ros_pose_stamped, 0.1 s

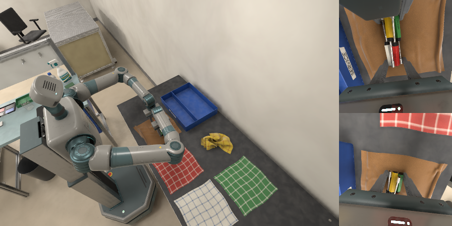R 527 -60 19, 0 0 -100, -100 0 0, 54. L 528 79 18, 0 0 -100, -100 -1 0, 52. Base. Camera 322 -797 1150, 23 60 -77, 85 -50 -13
right_pose: {position: {x: 0.5269, y: -0.0601, z: 0.0188}, orientation: {x: -0.709, y: 0.706, z: 0.001, w: 0.001}}
right_gripper: {position: 0.0541}
left_pose: {position: {x: 0.5283, y: 0.0791, z: 0.0179}, orientation: {x: 0.709, y: -0.705, z: 0.000, w: 0.001}}
left_gripper: {position: 0.0523}
base: {forward: 0.0000, left: 0.0000, turn_left: 0.000}

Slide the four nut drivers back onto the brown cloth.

right_pose: {position: {x: 0.5268, y: -0.0601, z: 0.0162}, orientation: {x: -0.708, y: 0.706, z: -0.001, w: 0.001}}
right_gripper: {position: 0.0519}
left_pose: {position: {x: 0.5284, y: 0.0791, z: 0.0163}, orientation: {x: 0.707, y: -0.707, z: 0.000, w: 0.002}}
left_gripper: {position: 0.0501}
